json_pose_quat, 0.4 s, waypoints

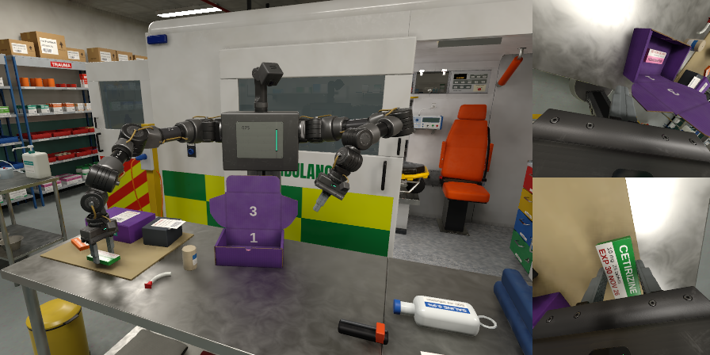R 612 -506 43, 0 0 -100, 95 -32 0, 49. L 463 240 184, 0 -49 -87, -1 -87 49, 0. Base. Camera 1543 139 586, -96 -8 -26, -8 100 -1
{"right": {"position": [0.612, -0.506, 0.043], "rotation": [0.001, -0.812, -0.583, 0.000], "gripper": 0.049}, "left": {"position": [0.463, 0.240, 0.184], "rotation": [0.255, 0.967, -0.003, 0.000], "gripper": 0.000}, "base": [0.000, 0.000, 0.000]}

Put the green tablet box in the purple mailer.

{"right": {"position": [0.599, -0.451, 0.122], "rotation": [0.001, -0.801, -0.599, 0.000], "gripper": 0.047}, "left": {"position": [0.462, 0.240, 0.185]}}
